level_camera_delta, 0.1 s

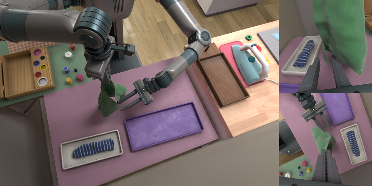R -87 576 280, 0 100 0, -25 0 -97, 2. L -46 872 265, -81 42 -41, -45 0 89, 30. Base. Camera 1019, 5 93 36, 100 -6 0

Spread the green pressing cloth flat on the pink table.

R500500500500500500501 L488507496500500500500 B500500500
